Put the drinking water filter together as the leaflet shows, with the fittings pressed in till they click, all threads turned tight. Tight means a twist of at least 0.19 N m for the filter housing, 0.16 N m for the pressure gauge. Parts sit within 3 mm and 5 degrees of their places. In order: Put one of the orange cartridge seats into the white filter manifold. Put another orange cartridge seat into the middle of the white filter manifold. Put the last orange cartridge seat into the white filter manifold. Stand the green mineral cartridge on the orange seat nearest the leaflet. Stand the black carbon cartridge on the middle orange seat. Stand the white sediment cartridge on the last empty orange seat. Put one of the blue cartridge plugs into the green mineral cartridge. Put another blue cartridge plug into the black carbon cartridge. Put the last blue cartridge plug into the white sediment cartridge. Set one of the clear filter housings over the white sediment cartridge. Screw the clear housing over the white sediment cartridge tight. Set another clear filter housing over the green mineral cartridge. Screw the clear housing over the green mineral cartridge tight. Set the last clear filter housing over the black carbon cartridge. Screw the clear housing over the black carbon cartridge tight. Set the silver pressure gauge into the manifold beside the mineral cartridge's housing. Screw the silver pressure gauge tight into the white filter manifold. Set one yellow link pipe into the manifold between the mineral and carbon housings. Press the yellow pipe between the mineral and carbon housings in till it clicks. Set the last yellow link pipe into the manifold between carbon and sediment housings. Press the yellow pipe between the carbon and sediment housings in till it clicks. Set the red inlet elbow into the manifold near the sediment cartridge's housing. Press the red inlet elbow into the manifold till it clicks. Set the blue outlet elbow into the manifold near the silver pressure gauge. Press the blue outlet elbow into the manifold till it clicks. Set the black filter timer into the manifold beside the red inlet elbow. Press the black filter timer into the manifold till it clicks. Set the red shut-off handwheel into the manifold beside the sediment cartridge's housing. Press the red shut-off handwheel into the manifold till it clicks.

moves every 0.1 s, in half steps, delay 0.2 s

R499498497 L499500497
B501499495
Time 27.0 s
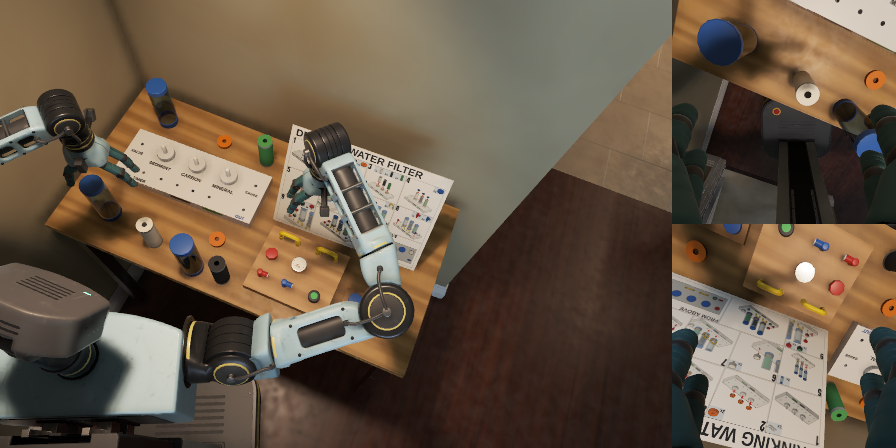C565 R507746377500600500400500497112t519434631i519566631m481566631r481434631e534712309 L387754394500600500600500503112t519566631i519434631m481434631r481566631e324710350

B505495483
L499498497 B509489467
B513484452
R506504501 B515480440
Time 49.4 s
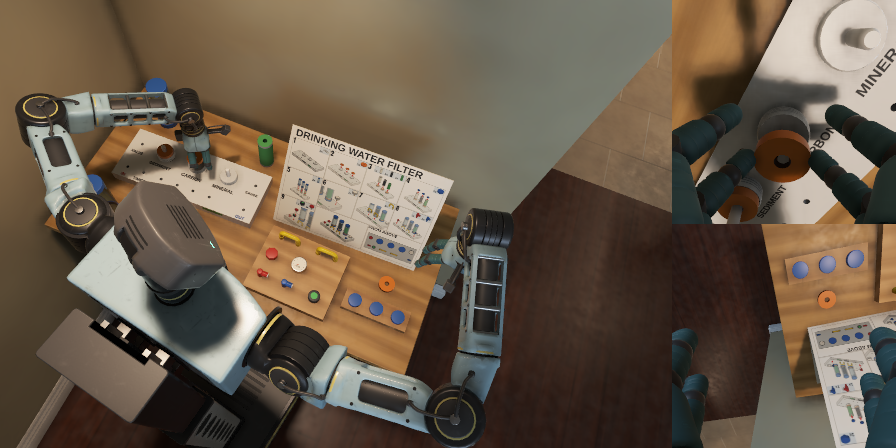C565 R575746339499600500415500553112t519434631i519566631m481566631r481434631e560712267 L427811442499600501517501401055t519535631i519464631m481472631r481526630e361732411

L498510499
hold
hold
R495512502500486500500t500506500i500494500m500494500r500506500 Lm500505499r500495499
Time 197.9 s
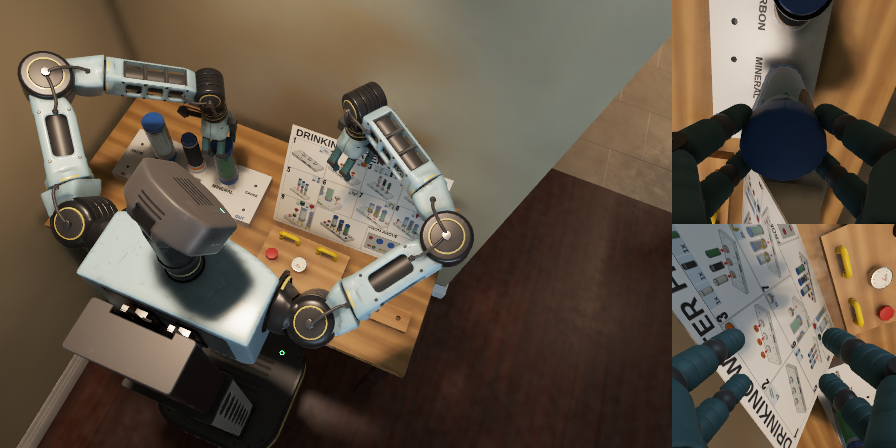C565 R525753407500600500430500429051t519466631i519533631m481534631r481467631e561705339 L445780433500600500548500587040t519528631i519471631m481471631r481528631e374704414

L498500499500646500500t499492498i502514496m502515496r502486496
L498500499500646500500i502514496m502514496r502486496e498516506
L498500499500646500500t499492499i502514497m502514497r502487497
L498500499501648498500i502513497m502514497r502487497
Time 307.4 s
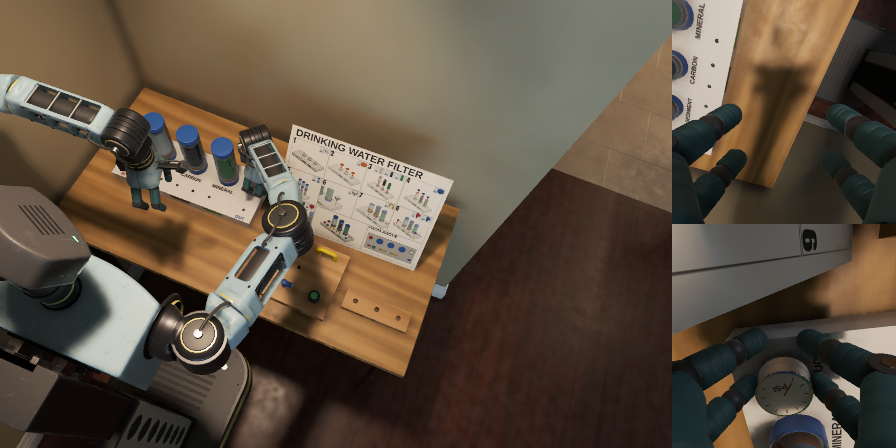C565 R468816424500600500445500417000t519489626i519506624m481526631r481475631e491735355 L417753384501600500496500400056t519536630i519464631m481464631r481536631e343697401

R483498488502612501500m500496500
R484500491502606501500r500504500
R487500494500578500500m500493499r500505499
Rm500492499
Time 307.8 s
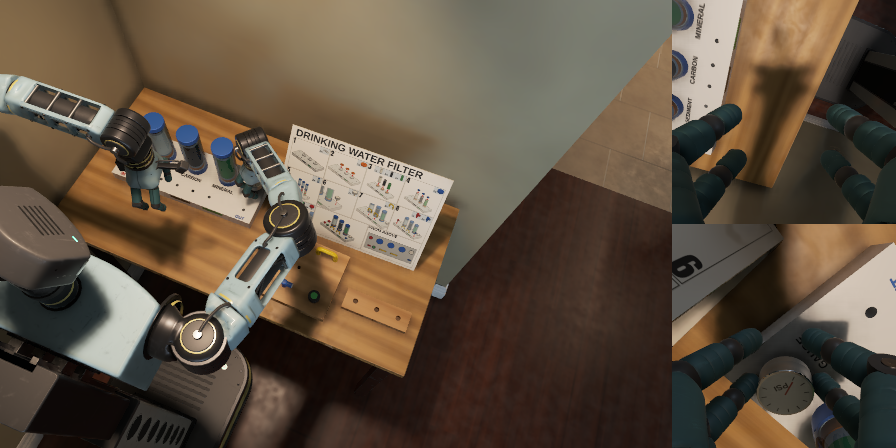C565 R465816422500600501405500469029t519477631i519523631m481528632r481474632e492734355 L417753384501600500496500400056t519536630i519464631m481464631r481536631e343697401

Rr500506499
Rm500491498
Rm500490498
Rm500489498r500507499
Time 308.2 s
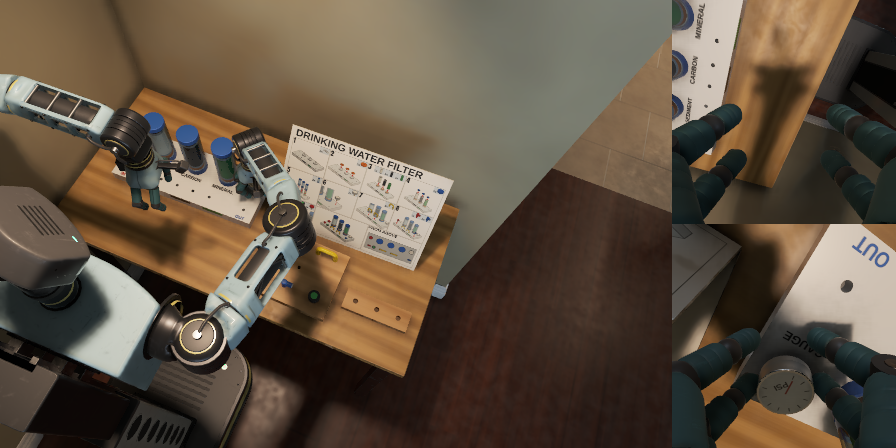C565 R465816422500600500402500481030t519477631i519523631m481527632r481474632e491734355 L417753384501600500496500400056t519536630i519464631m481464631r481536631e343697401

Rt500491500i500509500m500498498r500498499
Rm500499498r500496499
R504500500500478500500m500500498r500495499
R510498502500442500500m500500499r500496499
R514498504500408500500m500501499r500497500
R515498506500388500500
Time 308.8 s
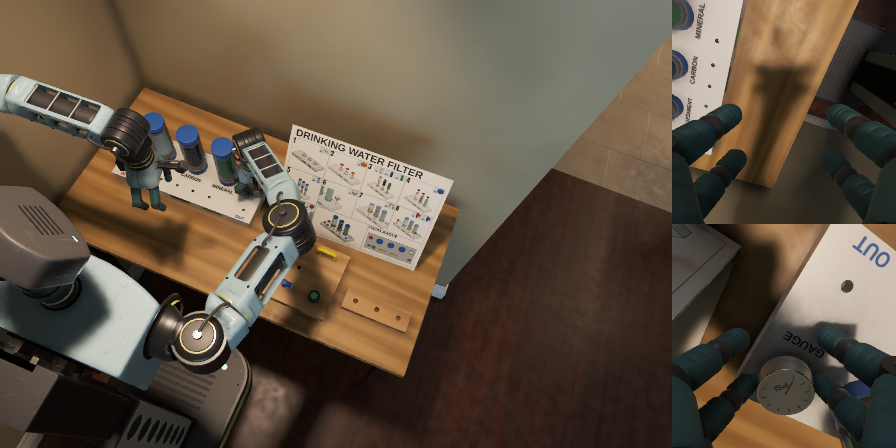C565 R465816422500600500404500471047t519468631i519531631m481529630r481470631e491734355 L417753384501600500496500400056t519536630i519464631m481464631r481536631e343697401

R513498510500380500500m500501500
R512498512500378500500m500502501
R509500510500398500500
R506500507500434500500m500502501
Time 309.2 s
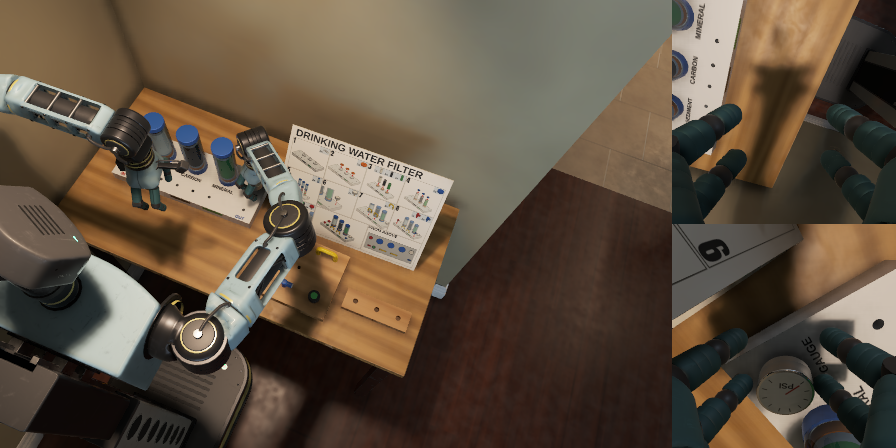C565 R468816424500600500434500425048t519468631i519532631m481530630r481468631e491735355 L418753384501600500496500400056t519536630i519464631m481464631r481536631e343697401

hold
hold
hold
R499498497
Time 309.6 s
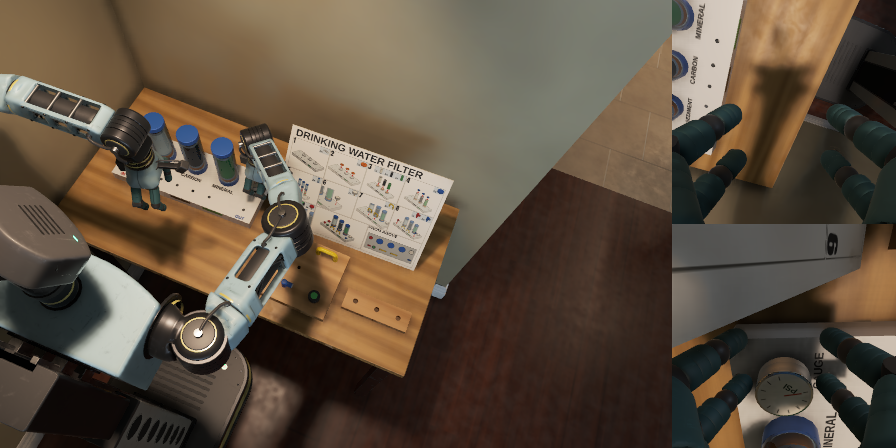C565 R469816425500600500466499406048t519468631i519532631m481532631r481468631e490736355 L417753384501600500496500400056t519536630i519464631m481464631r481536631e343697401

Rt500505500i500495500m500495500r500505500
hold
Rt500505500i500495500m500495500r500505500
Rt500505500i500494500m500495500r500505500
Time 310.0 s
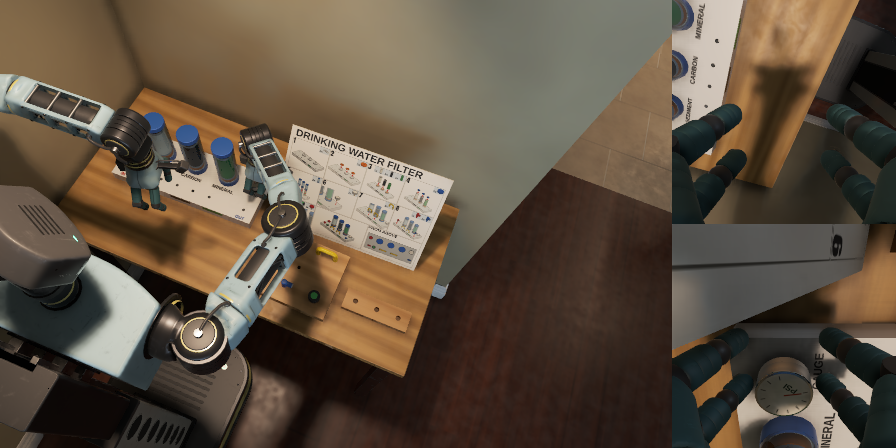C565 R468816425500600500466500406042t519471631i519529631m481529631r481471631e490736355 L417753384501600500496500400056t519536630i519464631m481464631r481536631e343697401

Rt500503499i500494499m500495499r500505499
R498498495500510500500t500513496i500479493m500479494r500521494
R498498495500526500500t500521492i500467485m500465485r500535485
R495498491500554500500t500519492i500471485m500465484r500535484
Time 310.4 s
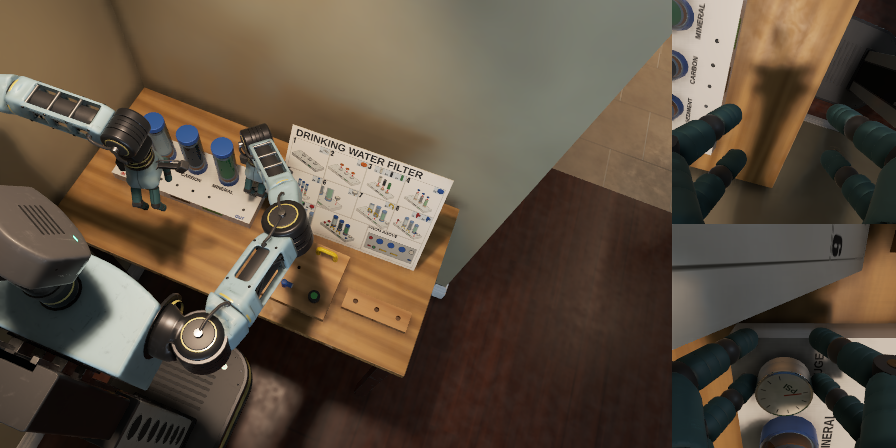C565 R468816425500600500463500407018t519481629i519516629m481526631r481474631e490736355 L417753384501600500496500400056t519536630i519464631m481464631r481536631e343697401

R492498488502580501500t500491503i500514504m500498500r500503500
R488498486502600501500
R487498486500608500500i500520508m500496500r500503500e503490499
R483498488500612500500t500495502r500504500e497488503
